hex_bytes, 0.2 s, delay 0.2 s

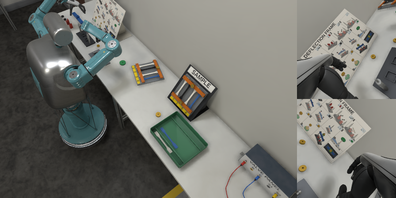R -364 1128 1312, 0 100 0, 70 0 71, 21, tips 16 22 107, 17 72 108, 6 43 74. L -615 1109 1633, 0 100 0, -96 0 -28, 96, tips 15 12 123, 21 -106 124, 4 -106 125. Base. Camera 1281, 0 83 56, 100 0 0

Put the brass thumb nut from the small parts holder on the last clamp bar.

800800800800800800C7B800800800800800800800800800800800800800800800000800800800800800800800800800800A12800
